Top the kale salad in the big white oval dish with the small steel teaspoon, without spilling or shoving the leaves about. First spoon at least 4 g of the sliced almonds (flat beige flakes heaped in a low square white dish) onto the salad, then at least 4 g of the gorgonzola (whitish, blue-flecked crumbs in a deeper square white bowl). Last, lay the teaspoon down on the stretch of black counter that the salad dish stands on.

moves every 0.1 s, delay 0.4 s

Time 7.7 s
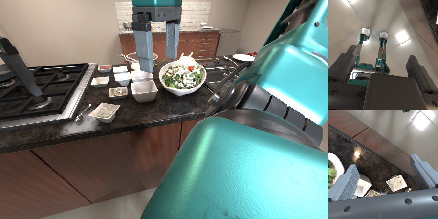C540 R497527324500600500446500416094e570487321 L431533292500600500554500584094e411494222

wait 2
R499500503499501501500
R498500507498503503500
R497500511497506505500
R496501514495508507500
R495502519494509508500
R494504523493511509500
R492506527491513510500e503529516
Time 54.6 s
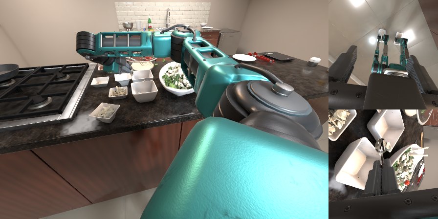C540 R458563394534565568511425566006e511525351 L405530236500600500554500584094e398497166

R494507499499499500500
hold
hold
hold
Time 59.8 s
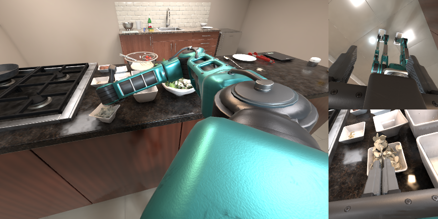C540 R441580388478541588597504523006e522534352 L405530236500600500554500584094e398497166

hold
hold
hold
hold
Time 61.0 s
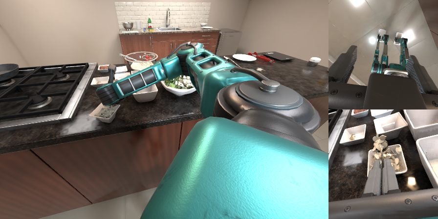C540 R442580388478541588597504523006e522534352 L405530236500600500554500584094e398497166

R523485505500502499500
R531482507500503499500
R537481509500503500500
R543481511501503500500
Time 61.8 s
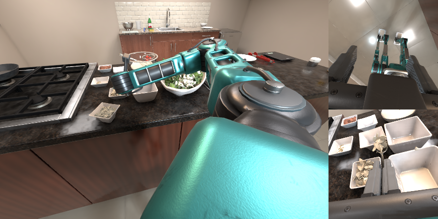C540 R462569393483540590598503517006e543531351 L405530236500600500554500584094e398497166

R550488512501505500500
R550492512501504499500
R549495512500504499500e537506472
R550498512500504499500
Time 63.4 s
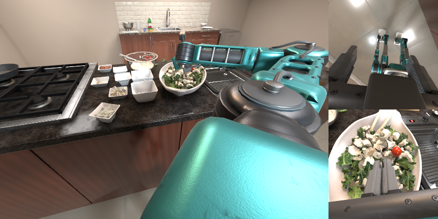C540 R526558407521550584590457503006e581529329 L405530236500600500554500584094e398497166

R498497501491493472500
R499497501491492473500
R499497501491491474500
R499497502492492477500
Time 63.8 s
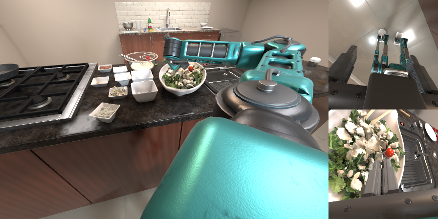C540 R526557407537550578564425518006e574528336 L405530236500600500554500584094e398497166

R499498502493493481500
R500499501496496489500
R500500500499498497500
hold
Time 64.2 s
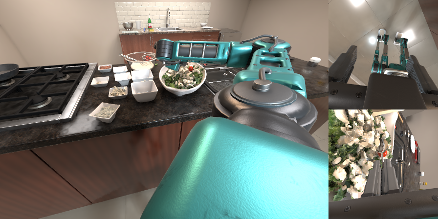C540 R525556408546545577528411536006e569529339 L405530236500600500554500584094e398497166

hold
hold
hold
hold
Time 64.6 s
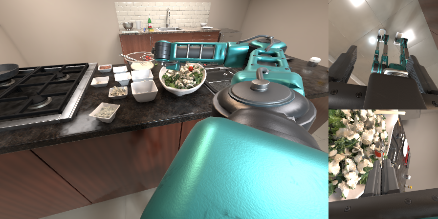C540 R525556408547543577518410540006e568529340 L405530236500600500554500584094e398497166

hold
hold
hold
hold
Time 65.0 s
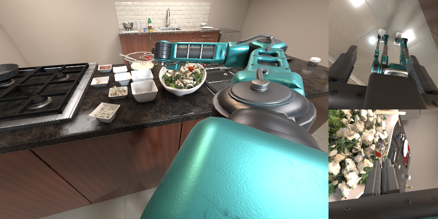C540 R525556408547543577518410540006e568529340 L405530236500600500554500584094e398497166

hold
hold
hold
hold
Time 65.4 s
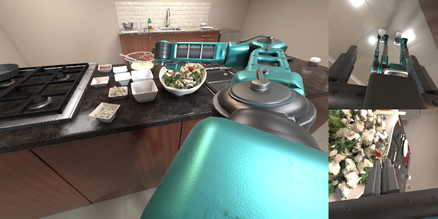C540 R525556408547543577518410540006e568529340 L405530236500600500554500584094e398497166

hold
hold
hold
hold
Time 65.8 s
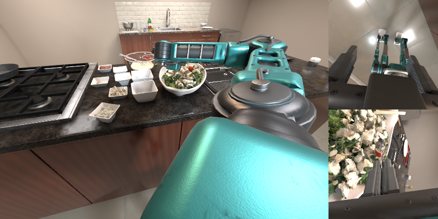C540 R525556408547543577518410540006e568529340 L405530236500600500554500584094e398497166

hold
hold
hold
hold
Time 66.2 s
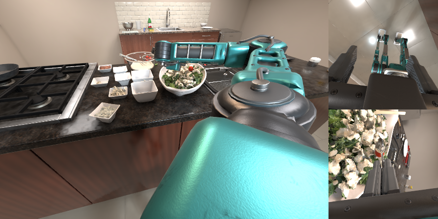C540 R525556408547543577518410540006e568529340 L405530236500600500554500584094e398497166

hold
hold
hold
hold
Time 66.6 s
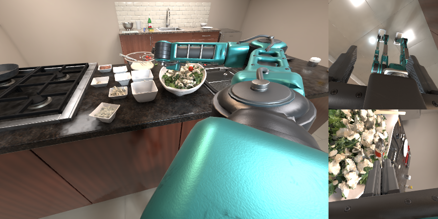C540 R525556408547543577518410540006e568529340 L405530236500600500554500584094e398497166

hold
hold
hold
hold
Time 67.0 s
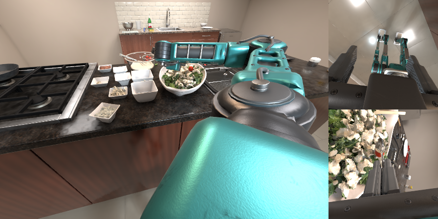C540 R525556408547543577518410540006e568529340 L405530236500600500554500584094e398497166

hold
hold
hold
hold
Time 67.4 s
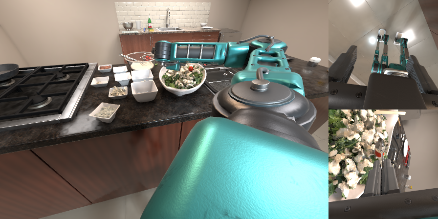C540 R525556408547543577518410540006e568529340 L405530236500600500554500584094e398497166

hold
hold
hold
hold
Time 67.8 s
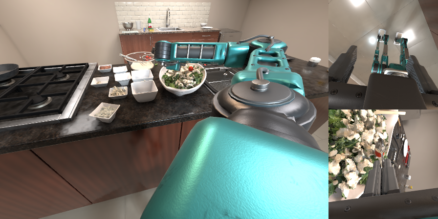C540 R525556408547543577518410540006e568529340 L405530236500600500554500584094e398497166

hold
hold
hold
hold
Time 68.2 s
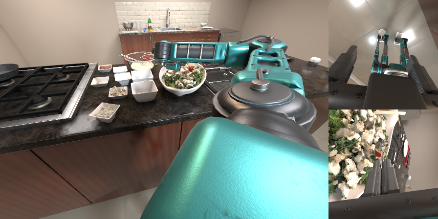C540 R525556408547543577518410540006e568529340 L405530236500600500554500584094e398497166

hold
hold
hold
hold
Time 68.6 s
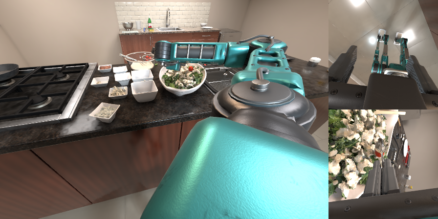C540 R525556408547543577518410540006e568529340 L405530236500600500554500584094e398497166

hold
hold
hold
hold
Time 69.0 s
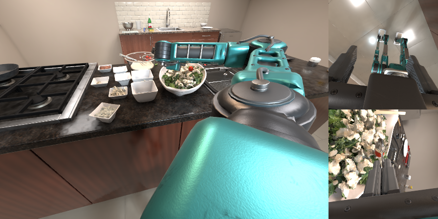C540 R525556408547543577518410540006e568529340 L405530236500600500554500584094e398497166

hold
hold
hold
hold
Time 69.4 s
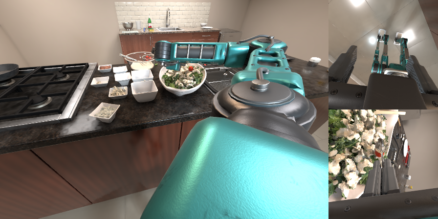C540 R525556408547543577518410540006e568529340 L405530236500600500554500584094e398497166

hold
hold
hold
hold
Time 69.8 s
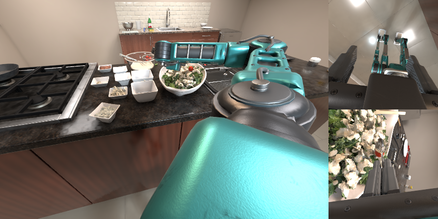C540 R525556408547543577518410540006e568529340 L405530236500600500554500584094e398497166

hold
hold
hold
hold
hold
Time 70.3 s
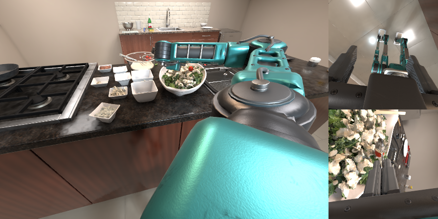C540 R525556408547543577518410540006e568529340 L405530236500600500554500584094e398497166

hold
hold
hold
hold
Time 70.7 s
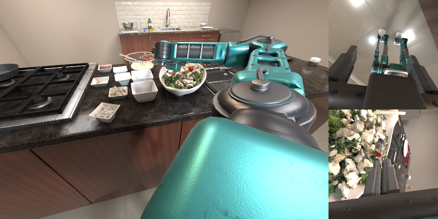C540 R525556408547543577518410540006e568529340 L405530236500600500554500584094e398497166

hold
hold
hold
hold
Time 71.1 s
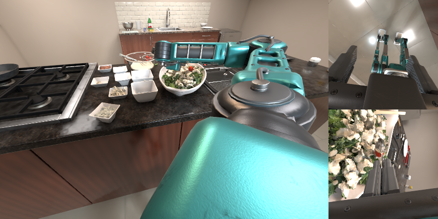C540 R525556408547543577518410540006e568529340 L405530236500600500554500584094e398497166

hold
R494500497503502509500
R489501493506505519500
R486501491507506524500
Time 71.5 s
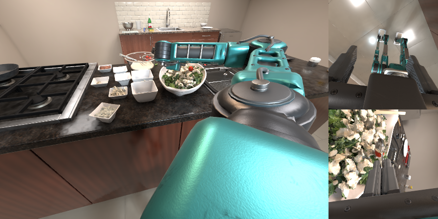C540 R525556408547543577518410540006e568529340 L405530236500600500554500584094e398497166

R485501491507505526500
R485501492507504527500e508503495 Le500500499
R486502492506503528500
R486502492506502528500
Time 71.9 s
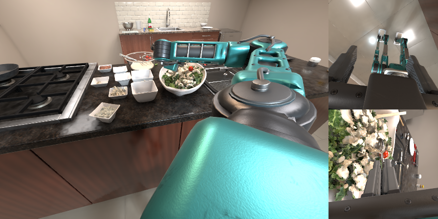C540 R521556406540548578541414531006e569528339 L405530236500600500554500584094e398497166

R486502492505501528500
R485501493505501528500
R485501493505500528500
R486502493504499528500
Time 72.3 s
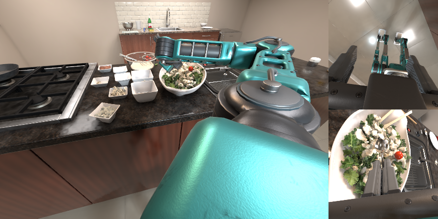C540 R515557402523553582574436520006e573529336 L405530236500600500554500584094e398497166

R486502494503498528500
R486502494503497527500e515506485 Le500500499
R487502494503496524500
R493501496502497515500
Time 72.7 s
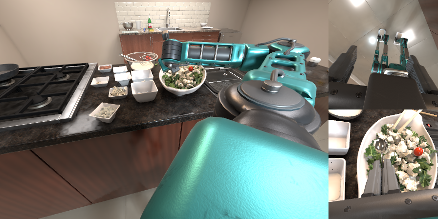C540 R508558399501551586594471517006e579529331 L405530236500600500554500584094e398497166

R498500499500499505500
hold
hold
hold
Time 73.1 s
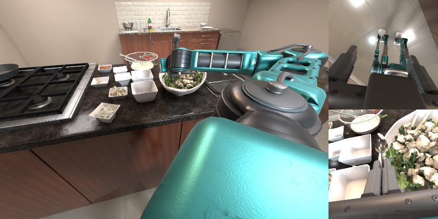C540 R503558397480544588598503521006e584531326 L405530236500600500554500584094e398497166

hold
hold
hold
hold
